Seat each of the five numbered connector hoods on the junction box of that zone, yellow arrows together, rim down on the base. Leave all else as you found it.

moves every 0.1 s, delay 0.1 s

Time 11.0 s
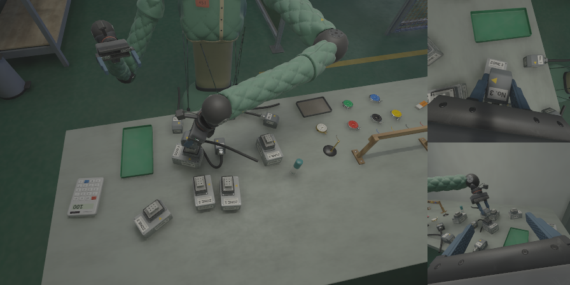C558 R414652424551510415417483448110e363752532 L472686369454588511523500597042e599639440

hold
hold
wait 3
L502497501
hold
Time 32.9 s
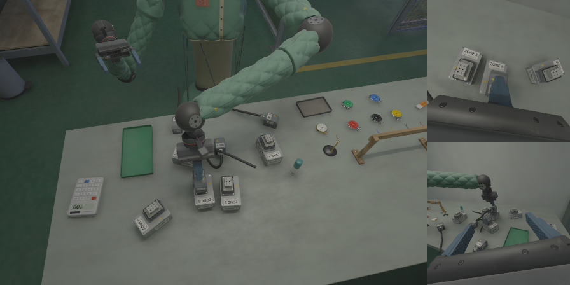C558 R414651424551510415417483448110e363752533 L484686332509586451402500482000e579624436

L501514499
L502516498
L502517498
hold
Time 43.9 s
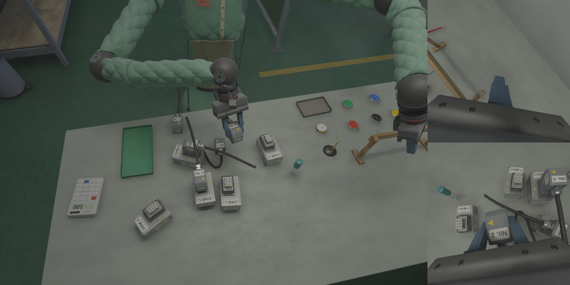C558 R510678367516587453405500468042e388660441 L648665345539586468436500423000e659619486

R461497468500520500500
R462497469500519500500
R462498469500519500500
R462497468500519500500
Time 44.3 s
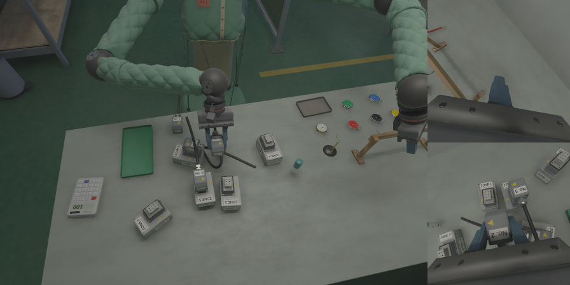C558 R494678353502587450400500496042e386659442 L648665345539586468436500423000e659619486

R462497469499519500500
R462497469499519500500
R462498470500519501500
R462498470500519500500
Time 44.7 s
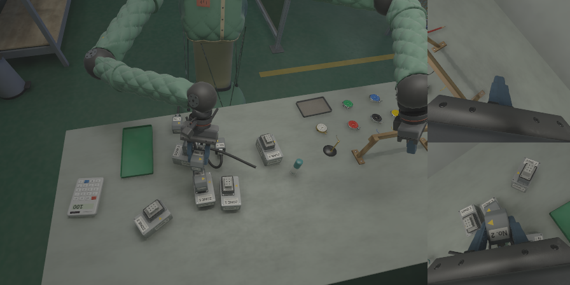C558 R479678339488587452403500524042e386656441 L648665345539586468436500423000e660619486

R462498469500520500500
R463498470499519500500
R466497472499518500500
R471497477500515501500
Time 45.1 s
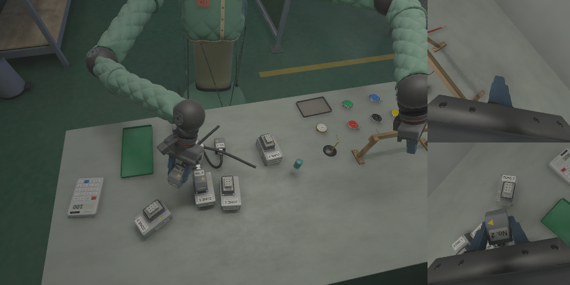C558 R463678326475587457413500550042e389654440 L648665345539586468436500423000e660619486

R476497482500512501500
R483498487499508500500
R488499492499505500500
R493498497500503500500
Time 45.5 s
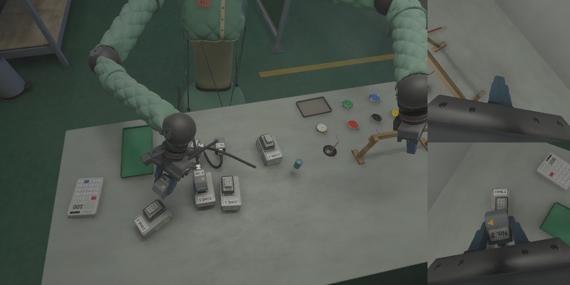C558 R456678319469586460421500561042e393652439 L648665345539586468436500423000e660619487

hold
R500497501
hold
R499498500
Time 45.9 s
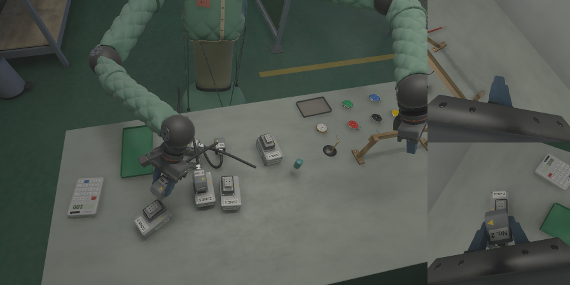C558 R455678319468586461422499562042e393652438 L648665345539586468436500423000e660619487

R494499496500503499500
R487501491500507499500
R479507483500511500500
R475513479499513500500
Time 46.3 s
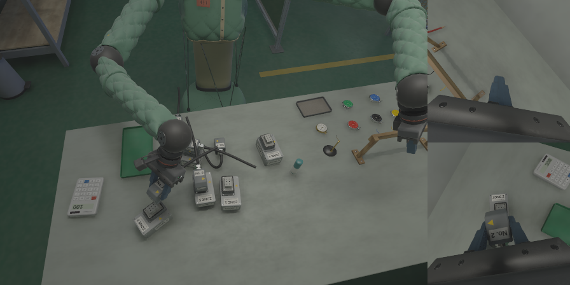C558 R450680314465587464428500569042e396651437 L648664345539586468436500423000e660619487

R480518485499510500500
R488520493500506500500
R495517499
R498512501
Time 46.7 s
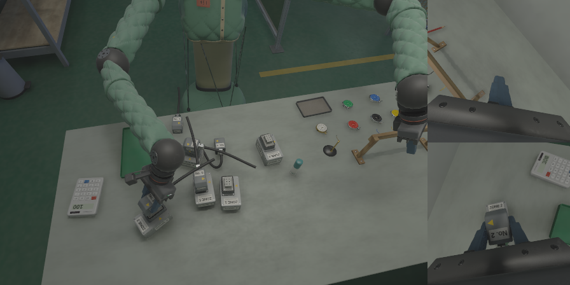C558 R445688310462587468435500576042e400654437 L648665345539586468436500423000e660619487

R499509502
R499508501499500500500
R499507501
R499506501
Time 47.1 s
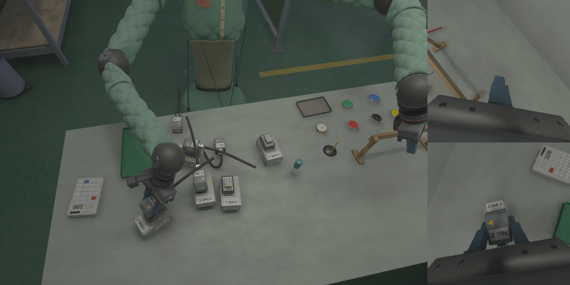C558 R445692310462587468435500576042e400656437 L648664345539586468436500423000e660619487

R499507501
R499508501
R499510501
R499512501
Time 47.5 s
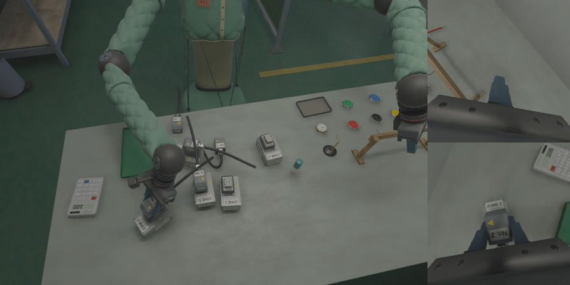C558 R445694310462587467435500576042e400657437 L648664345539586468436500423000e659619486

R499513501
R499515501
R499515501501500500500
hold
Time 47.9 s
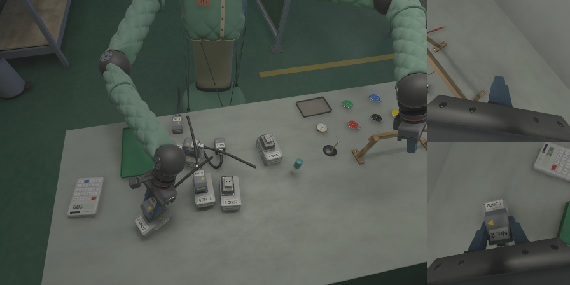C558 R445695310461586466435501576042e400657437 L648664345539586468436500423000e659619486

hold
R499504501
R499497501500500500513
R499495501
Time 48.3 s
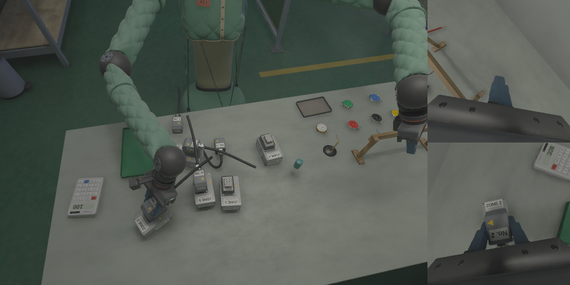C558 R445696310461586468435500576042e401657437 L648665345539586468436500423000e659619486

hold
hold
R499495503
R498487502
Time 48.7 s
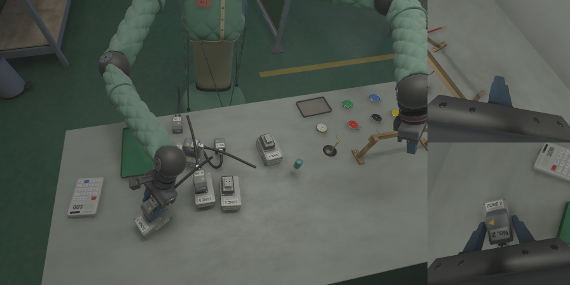C558 R445694310461586467435500576055e400657437 L648664345539586468436500423000e660619487

R498479500
R498474500
R499477500
R499484501
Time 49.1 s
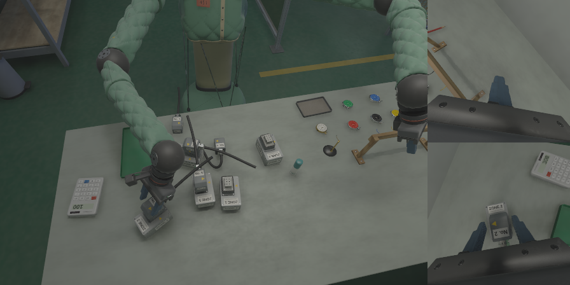C558 R444686309461586467435500576055e400652436 L648664345539586468436500423000e660619487

R499491501
hold
hold
R499498502500500500460
R499498502500500500460
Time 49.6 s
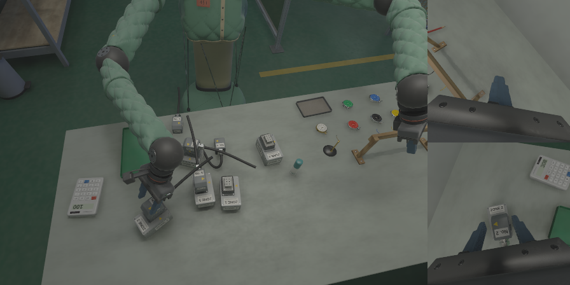C558 R444684309461586467435500576055e400651436 L648664345539586468436500423000e660619487

R499498501500500500460
R499499501500500499464
hold
R499499502500500500500
